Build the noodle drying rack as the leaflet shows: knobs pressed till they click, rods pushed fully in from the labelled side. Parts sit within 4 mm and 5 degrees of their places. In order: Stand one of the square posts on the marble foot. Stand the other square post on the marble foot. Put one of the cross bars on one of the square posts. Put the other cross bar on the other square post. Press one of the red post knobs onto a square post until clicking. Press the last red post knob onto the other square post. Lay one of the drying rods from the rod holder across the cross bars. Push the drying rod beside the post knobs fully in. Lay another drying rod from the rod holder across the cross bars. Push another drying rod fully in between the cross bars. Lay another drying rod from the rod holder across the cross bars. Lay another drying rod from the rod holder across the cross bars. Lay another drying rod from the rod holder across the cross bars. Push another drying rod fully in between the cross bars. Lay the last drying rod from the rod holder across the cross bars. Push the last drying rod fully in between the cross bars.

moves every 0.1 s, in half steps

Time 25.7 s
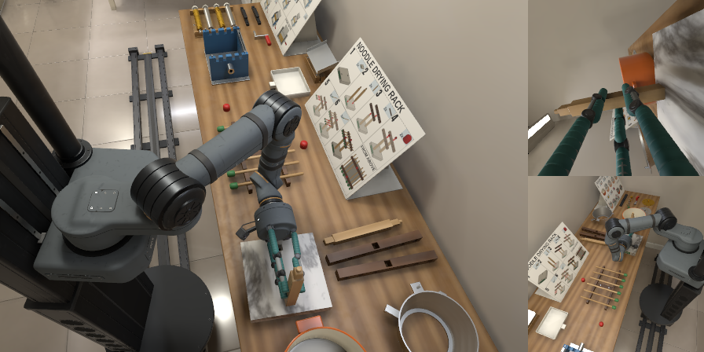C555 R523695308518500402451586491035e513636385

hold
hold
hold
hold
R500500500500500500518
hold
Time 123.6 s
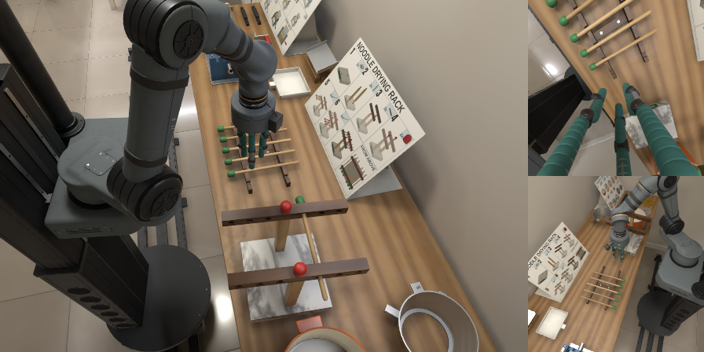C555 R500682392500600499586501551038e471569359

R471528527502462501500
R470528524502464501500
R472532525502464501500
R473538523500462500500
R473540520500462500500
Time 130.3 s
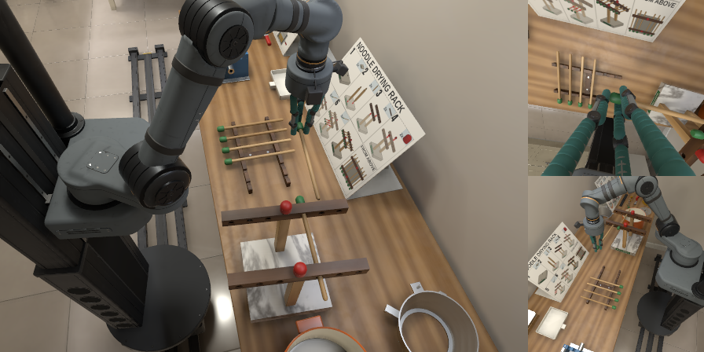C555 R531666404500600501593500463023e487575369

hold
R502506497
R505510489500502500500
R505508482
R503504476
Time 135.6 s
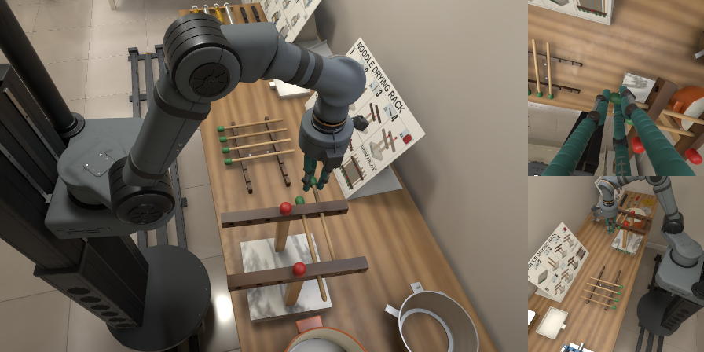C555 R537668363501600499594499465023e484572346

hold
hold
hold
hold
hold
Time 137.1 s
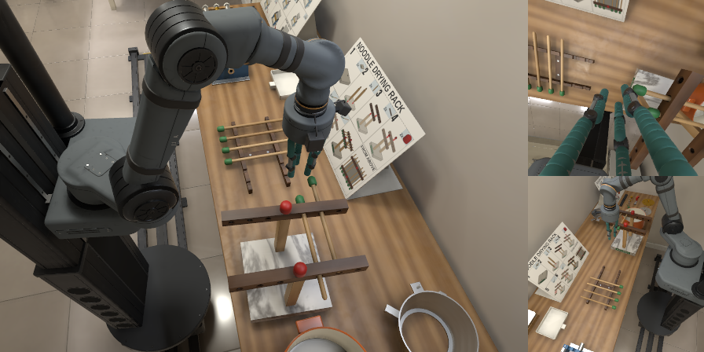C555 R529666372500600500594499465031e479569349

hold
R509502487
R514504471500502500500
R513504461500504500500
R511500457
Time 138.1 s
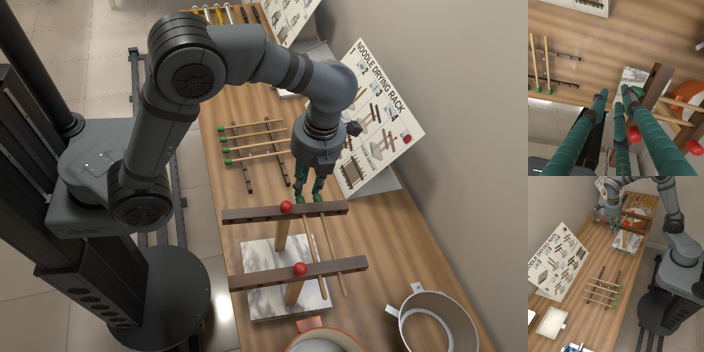C555 R532667358500600500593500464031e480570343

hold
R500500500
hold
hold
R497500524500498500500
R490502548500496500508
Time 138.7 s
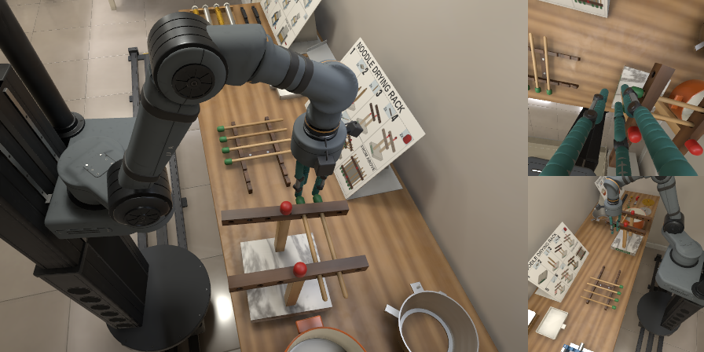C555 R532667358500600499593500464031e480570343

R476508563500484500500
R466512564500472500500
R460514558500466500500e489502521
R461514553500466500500
R462516552500466500500
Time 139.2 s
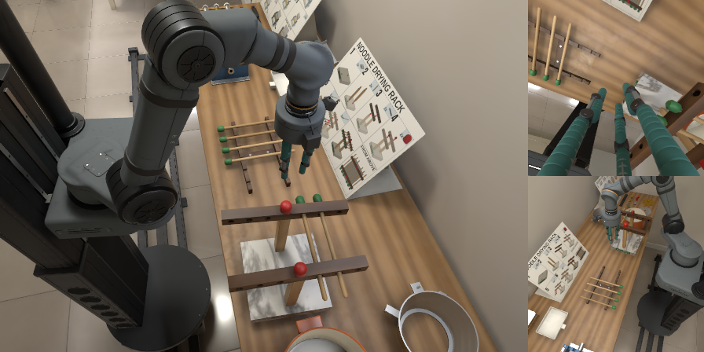C555 R525670375500600499599499485039e478570350

R461516553502464501500
R459518552502464501500
R460518548501466503500
R460518543499466502500
R460520543500464500500
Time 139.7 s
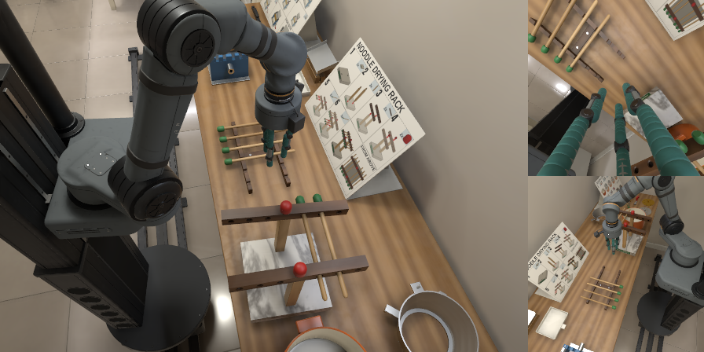C555 R513675390500600499598500521039e476570358

R460522541502464501500
R459524538502466501500
R461526535502466501500
R461526535502466501500
R461528532502464501500
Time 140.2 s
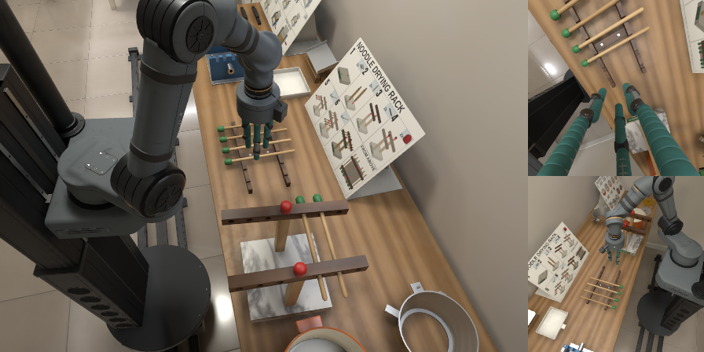C555 R502682400500600499585500552039e474571365

R462530530500464500500
R463532528500466500500
R463534528502466501500
R465536525502464501500
R466538523500464500500
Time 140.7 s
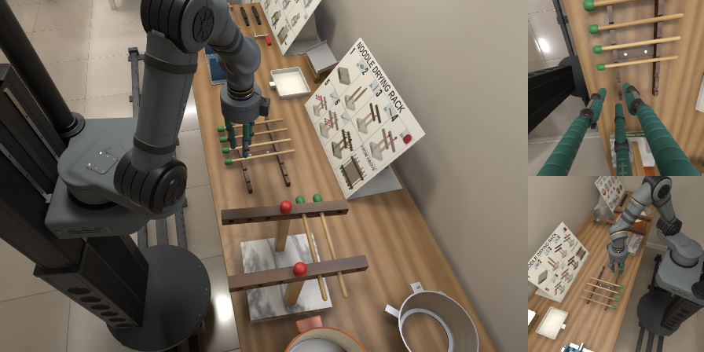C555 R493690408500600499565500576039e473573374

R465540521499466502500
R467542522502466501500
R470542521502468501500
R472542518500472500500
R480544513500478500500
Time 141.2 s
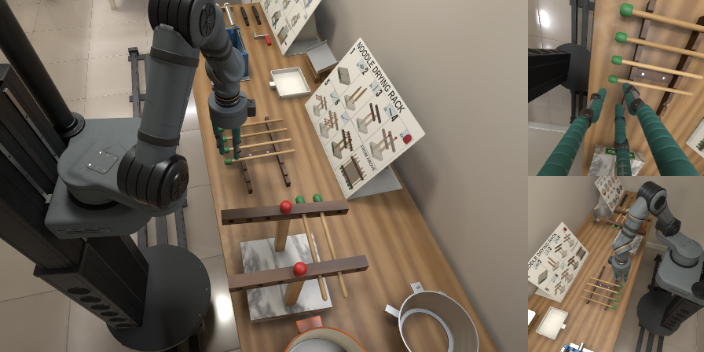C555 R484701414500600499538501593039e472579385

R488546507502486501500e501532524
R496538502502494501500e503528514
R497526501
R499512502
hold
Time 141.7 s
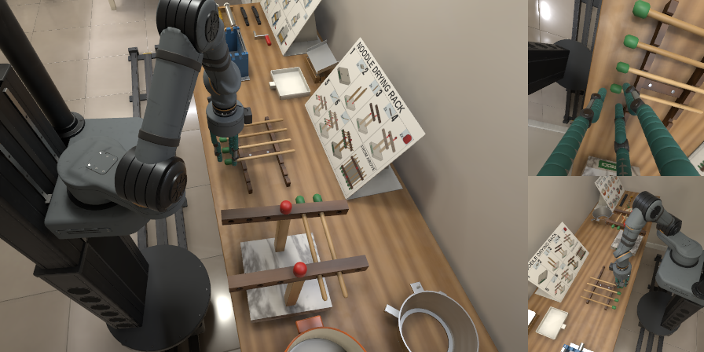C555 R482711415500600499529501596039e472585390

hold
hold
R499512502500498500500
R497524505500496500500
R498530503
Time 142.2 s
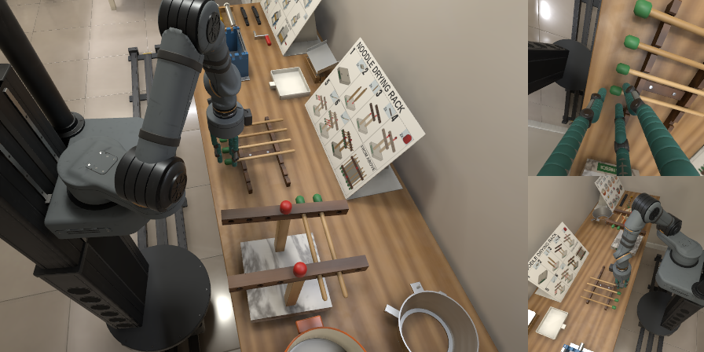C555 R482713415500600499528501596039e473587392

R499530502
R500524500
R500516500
R500508500
hold
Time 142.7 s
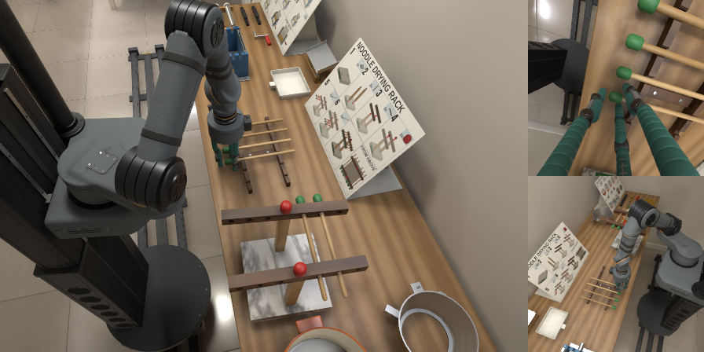C555 R481720416500600499528501596039e474591395

hold
R500500500500500500461
hold
hold
hold
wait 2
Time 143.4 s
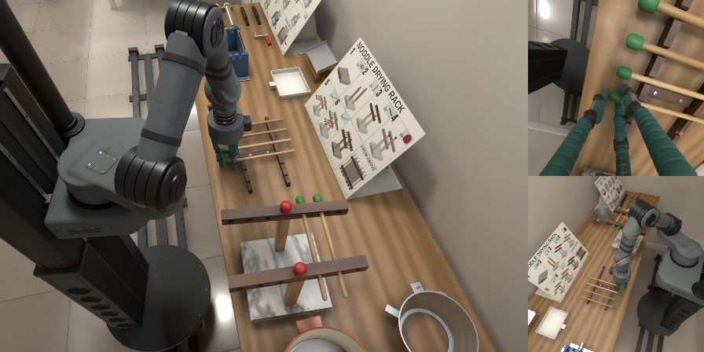C555 R481720416500600499528501596027e473591395

hold
hold
hold
hold
hold
hold
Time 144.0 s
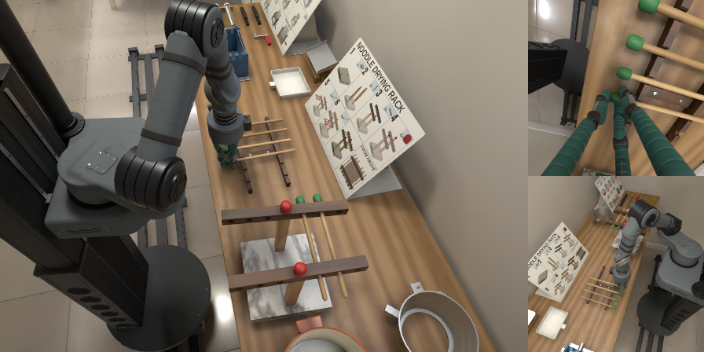C555 R481720416500600499528501596023e473591395

R501474498
R504448500500504500500
R514434504500514500500
R525432506500524500500
R533438512500530500500
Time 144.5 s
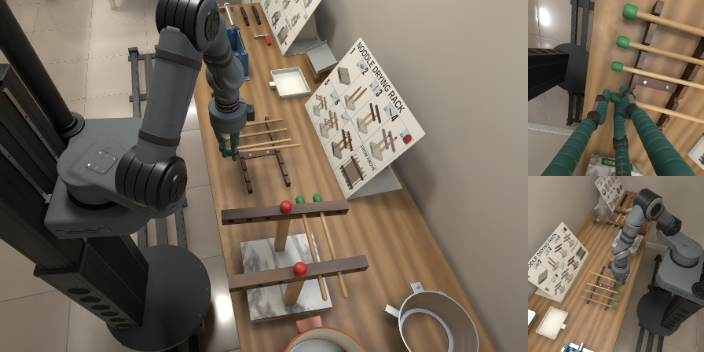C555 R483708416500600500535500594023e473582388

R536446511500534500500
R538452510500536500500
R540454512500536500500
R540458512498536499500
R541460510498536499500
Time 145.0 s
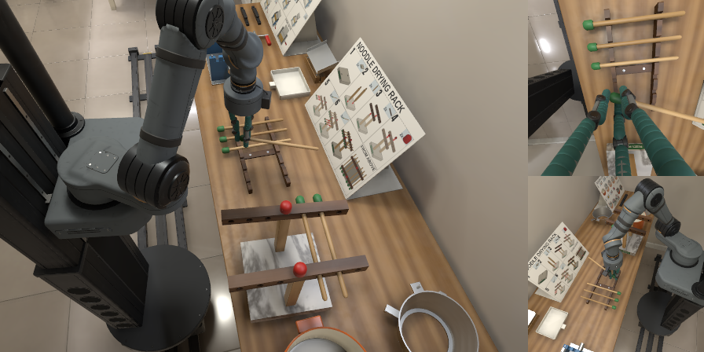C555 R495693419499600500566500575023e476577382

R542462508500536500500
R544466505500536500500
R544470505500536500500
R545470508501536498500
R548472507499536497500
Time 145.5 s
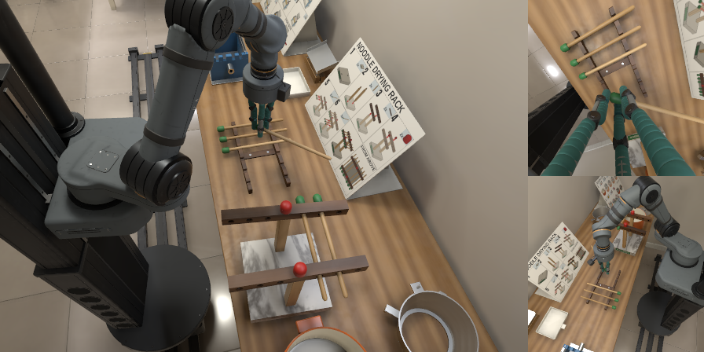C555 R507684421499600500588500548023e480576380

R549472505498534499500
R547472504500534500500
R548474502500536500500
R546474499500536500500
R547474494498536499500
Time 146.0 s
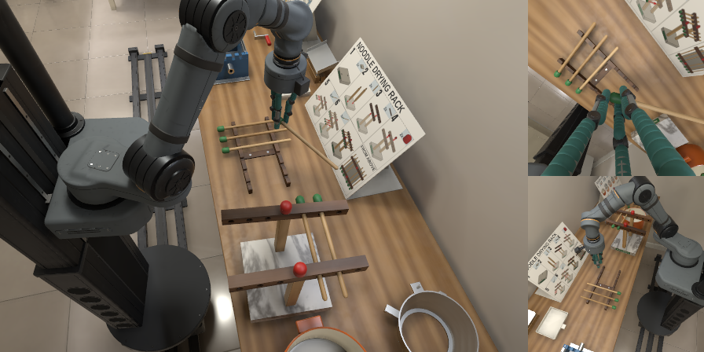C555 R520676421499600500599501516023e485577381

R548476488499536497500
R547476483501534498500
R548478476501534498500
R548480474500536500500
R543482473500534500500
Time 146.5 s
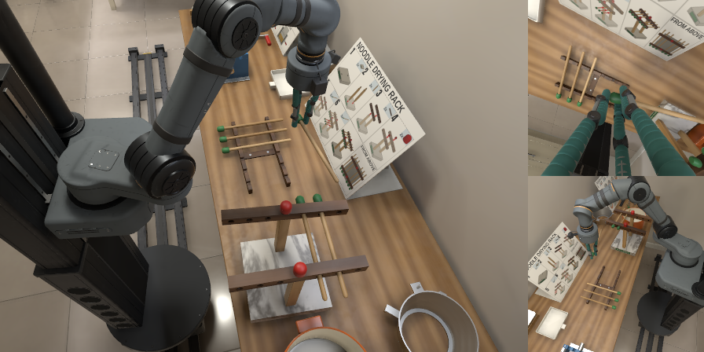C555 R533669416499600501598501482023e491578378

R539482473500530500500
R532486468498524499500
R526490467498518499500
R517494470
R508498477500502500500
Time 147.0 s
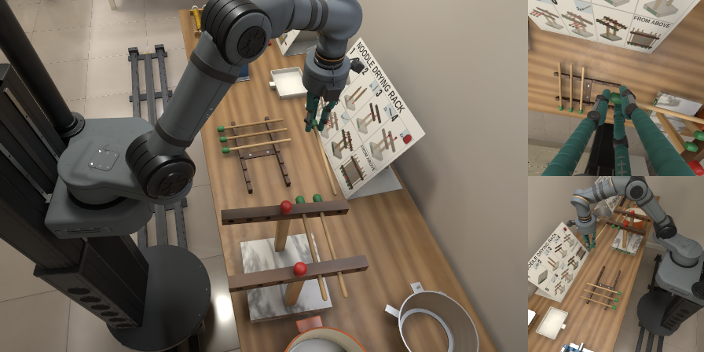C555 R541666407500600501593500463023e494578374

R501500487
R500500496
hold
hold
R502504494500502500500
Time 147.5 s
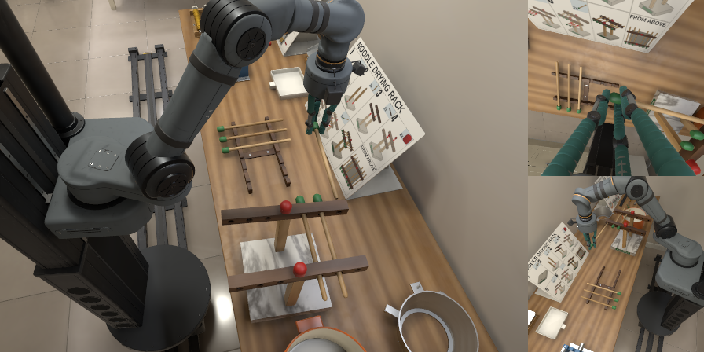C555 R541666405500600501593500463023e494578373

R503508485
R504506479
R504502479
R503500476
R505500474
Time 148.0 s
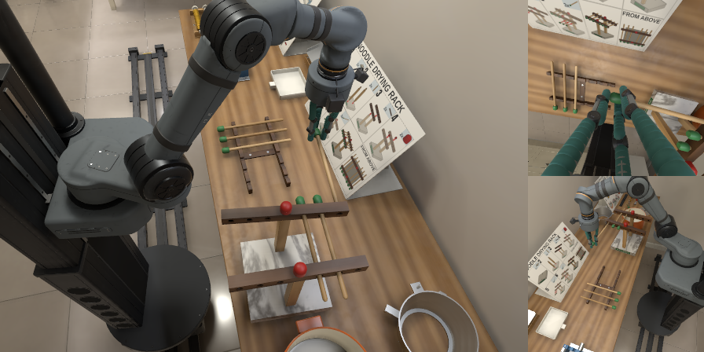C555 R542667400500600501592501462023e494578370

R502500478498500499500
R504500483
R501500491
hold
R500500500
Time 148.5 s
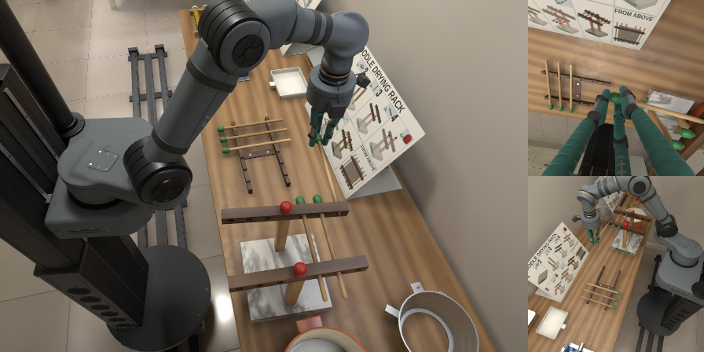C555 R543667396500600501592500462023e494577368

hold
hold
R503500476
R508500450
R511498431
R513500425e500500452
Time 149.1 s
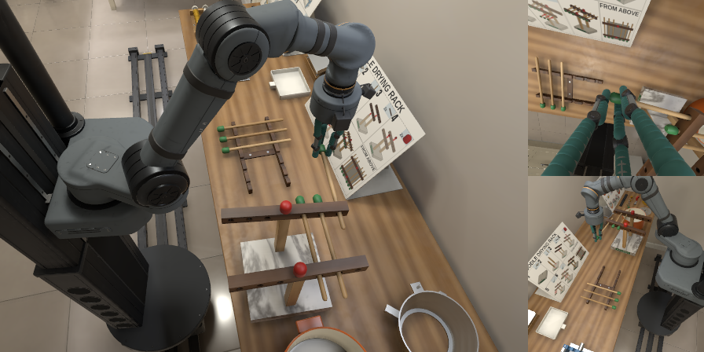C555 R544667387500600500593500462023e493576362

R511500431
R508500443
R507500459
R504500472
R501500487
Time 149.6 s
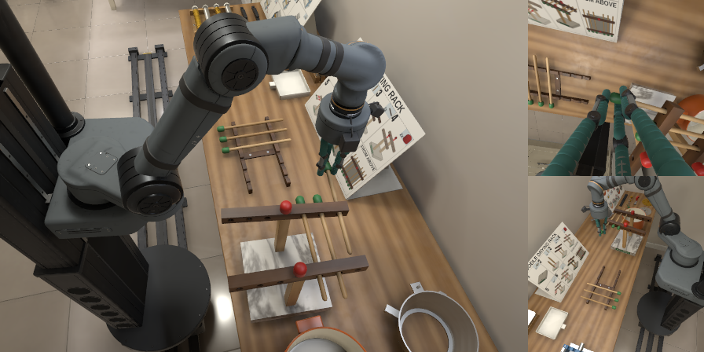C555 R546667373500600501593500462023e493576354

hold
hold
hold
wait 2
R501500498
R502502497497498501500
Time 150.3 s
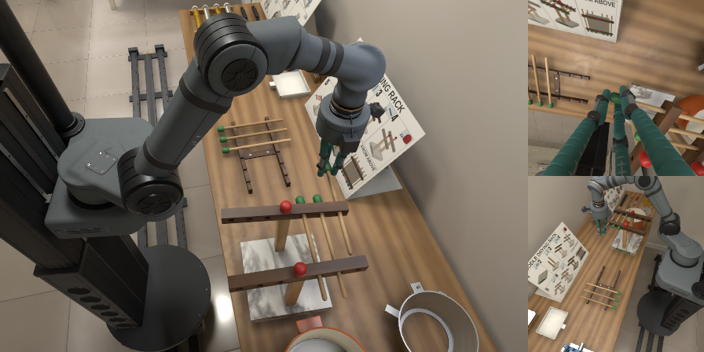C555 R546667373500600500593500462023e493576354

R502504494496498500500
R502504497496498500500
R502502494
R501500491498498499500
R503500488
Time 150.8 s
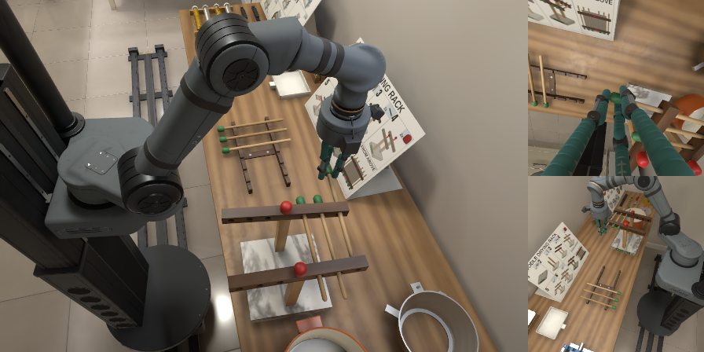C555 R547668371500600498593499463023e493576354

R503500488498500499500
R503500488
R502498489
R500498488
R501500487
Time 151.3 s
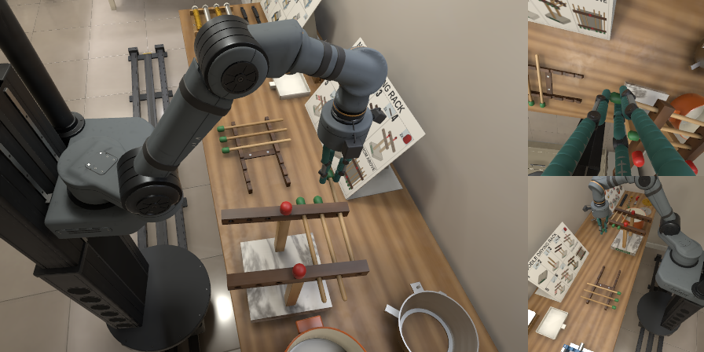C555 R547668368501600497593498464023e493576353

R501500487
R502500489
R502500489
R502498489
R501498491
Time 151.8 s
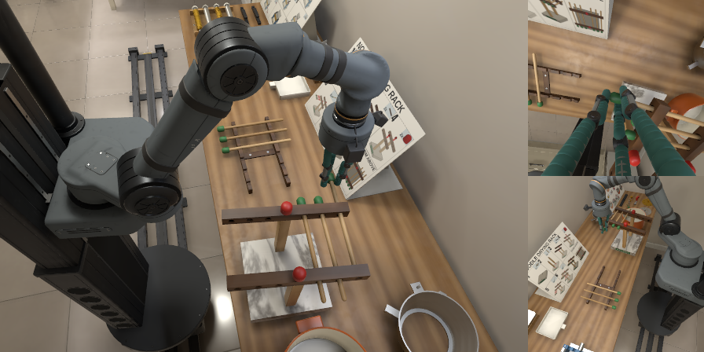C555 R548668366501600497593499464023e493576351

hold
hold
R500500496
hold
R499500502
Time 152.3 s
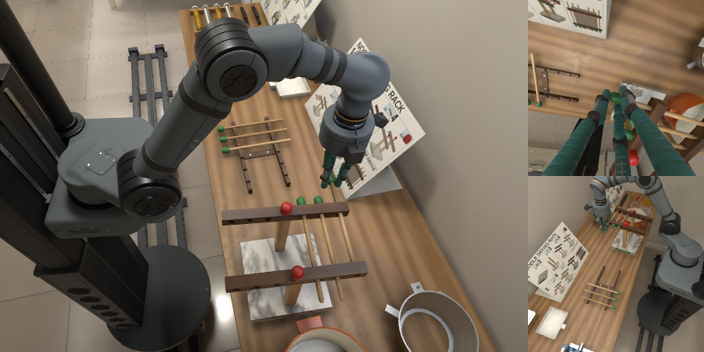C555 R548668365501600497593498464023e493576351

R494498506502498501500
R491496511
R491494511502498501500
R492496509502496501519
R495498504502498501500
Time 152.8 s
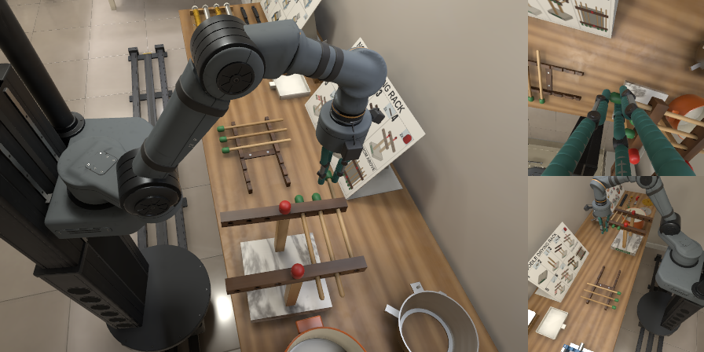C555 R546667367500600499594499467023e492575351

R497500501
hold
hold
hold
hold
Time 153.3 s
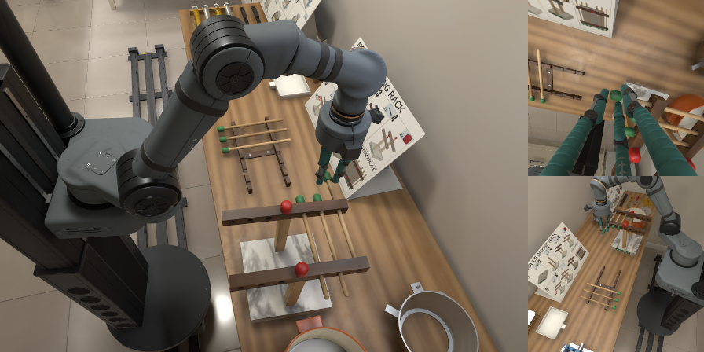C555 R546667367500600499594500466030e492575351

hold
hold
hold
R500500504
R495500526
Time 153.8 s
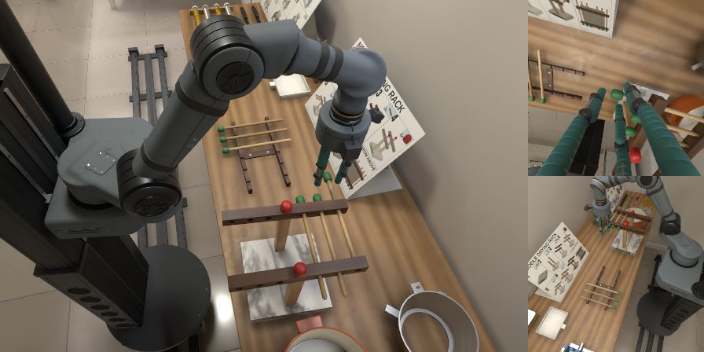C555 R546667367500600499594500466042e492575351

R489500543500502500489
R481500545
R474498533
R474496514
R479496499
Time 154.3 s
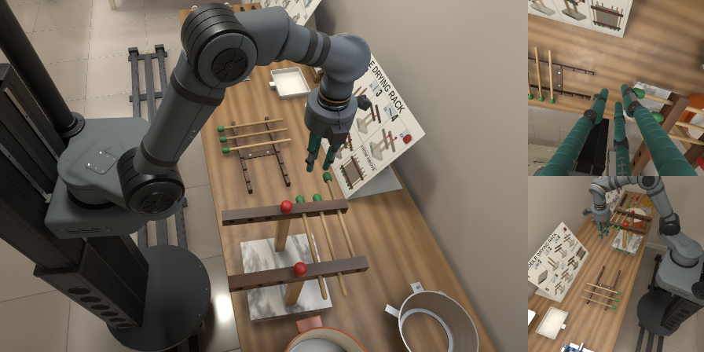C555 R540667377500600499594499465031e489574355

R489498495
hold
hold
R501502498
R505504484500498500500
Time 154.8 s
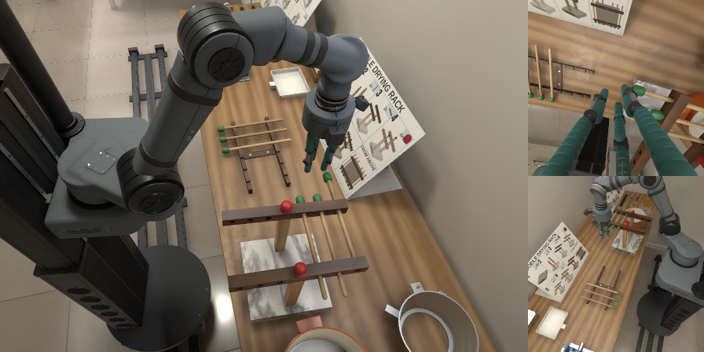C555 R539667376500600499594500465031e488573355

R510506466
R510504454
R510500452
R508498455
R507500459
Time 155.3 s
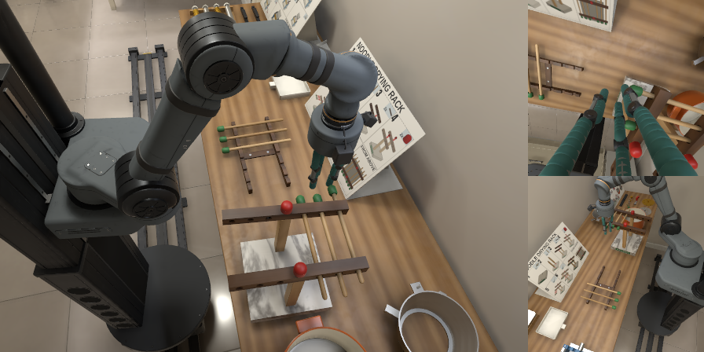C555 R542667364500600499594500466031e488573349

R506500468
R505500477
R503500488500500500500
hold
hold
hold
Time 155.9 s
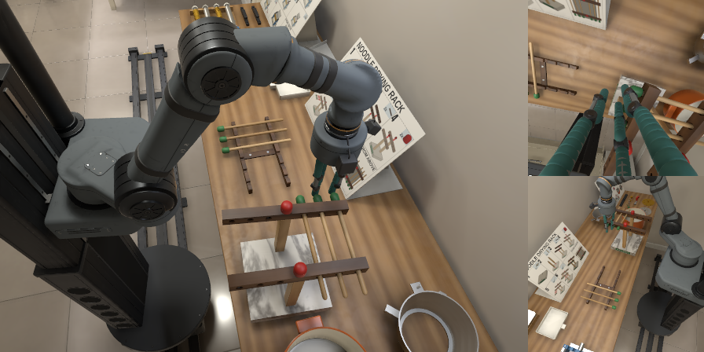C555 R542667359500600499594500466031e489573346

R494500525500498500500
R486502551500496500507
R472506565500484500500
R458512568500474500500
R452514564500468500500
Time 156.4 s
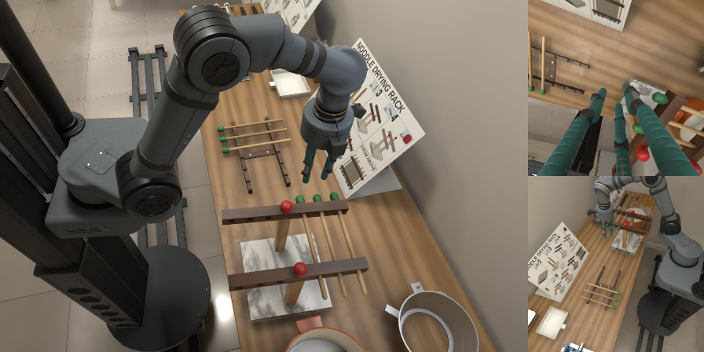C555 R537669372500600499597500477038e486572352

R449514560500466500500e479498522
R449514560500464500500
R451516559502464501500
R449516557501466503500
R450518556501466503500
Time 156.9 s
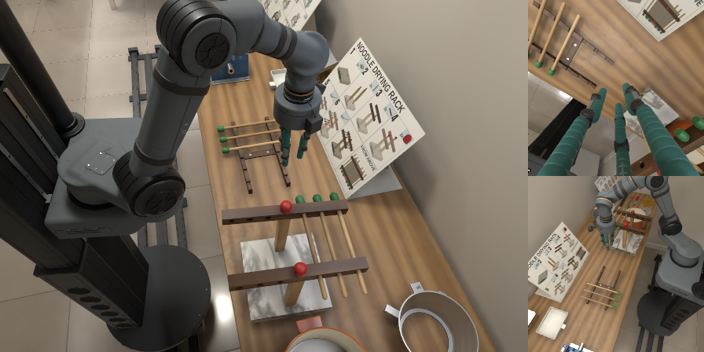C555 R525673387500600499600500507038e481571359

R450520551502466501500
R450520549502464501500
R448520547500464500500
R449522546500466500500
R449524543502466501500
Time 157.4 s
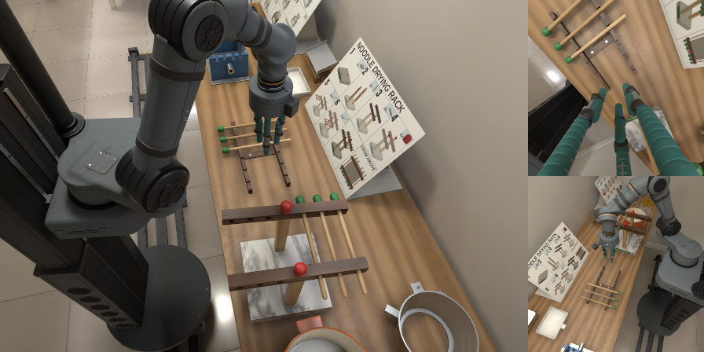C555 R509679403501600499590500543038e477571367

R450526541501466503500
R450526541502466501500
R451528540502464501500
R452532538500464500500
R455534537500466500500
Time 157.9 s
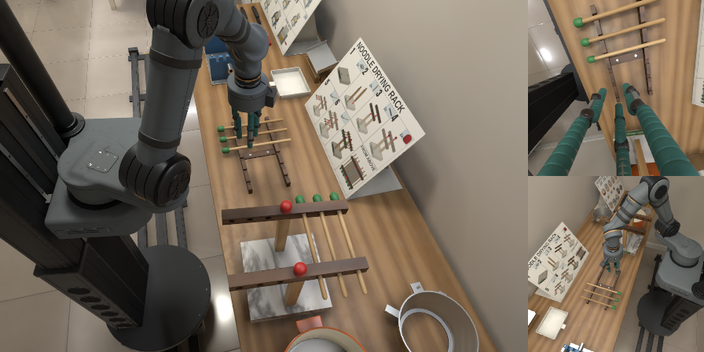C555 R497686413500600499573500568038e474573377

R456536536502466501500
R458538532501466503500
R459540531501464503500
R461542532502466501500
R463544528500468500500
